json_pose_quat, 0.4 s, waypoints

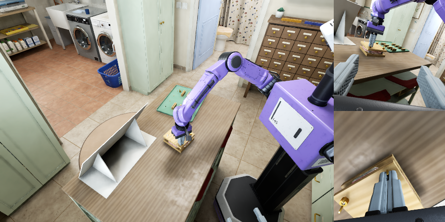R 577 -147 74, 0 1 -100, 96 28 0, 2. L 467 285 162, 8 -100 6, -99 -7 13, 94. Base. Camera 771 449 868, -14 -73 -67, -98 20 -1
{"right": {"position": [0.577, -0.147, 0.074], "rotation": [0.002, -0.599, -0.800, -0.002], "gripper": 0.002}, "left": {"position": [0.467, 0.285, 0.162], "rotation": [0.529, 0.532, -0.431, 0.501], "gripper": 0.094}, "base": [0.000, 0.000, 0.000]}

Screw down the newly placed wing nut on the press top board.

{"right": {"position": [0.577, -0.148, 0.075], "rotation": [0.002, -0.799, -0.602, -0.003], "gripper": 0.014}, "left": {"position": [0.467, 0.284, 0.162]}}
